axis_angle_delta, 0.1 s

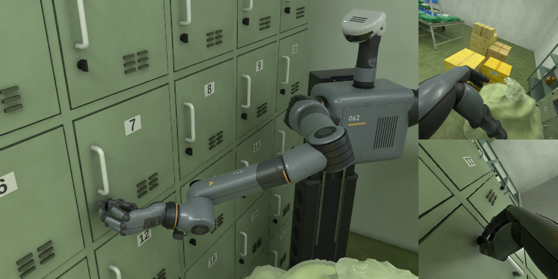R 308 -803 1197, -64 -72 26, 75 -67 -1, 11, tips 17 32 124, 25 59 125, 6 59 125, -13 40 67. L 458 58 1385, -16 -73 -67, -99 10 14, 96, tips 17 13 122, 29 -106 124, 6 -107 125, -18 -107 121. Camera 1160 -726 1731, -89 18 -41, 21 98 -2

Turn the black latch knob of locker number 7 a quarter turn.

right position: 0.0 0.0 0.0; gripper: 0.3; thumb: 0.0 0.5 0.0; index: 0.0 -0.5 0.0; middle: 0.0 -0.5 0.0; ring: 0.0 0.0 0.0
left position: 0.0 0.0 0.0
